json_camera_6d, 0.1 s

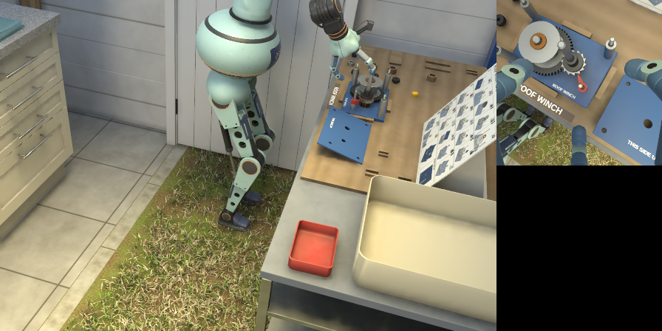R 342 -309 1695, 50 53 69, -23 85 -48, 99, tips 0 -58 147, 50 29 147, -50 28 147. Base. Camera 1755, 8 -80 -59
{"arm": {"position": [0.342, -0.309, 1.695], "rotation": [0.838, -0.079, -0.540, -0.230, 0.847, -0.480], "gripper": 0.099, "thumb": [0.000, -0.058, 0.147], "index": [0.050, 0.029, 0.147], "middle": [-0.050, 0.028, 0.147]}, "base": [0.000, 0.000, 0.000]}

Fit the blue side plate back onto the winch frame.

{"arm": {"position": [0.315, -0.293, 1.678], "rotation": [0.593, 0.107, -0.798, -0.413, 0.892, -0.187], "gripper": 0.099, "thumb": [0.000, -0.058, 0.147], "index": [0.050, 0.028, 0.147], "middle": [-0.050, 0.028, 0.147]}, "base": [0.000, 0.000, 0.000]}
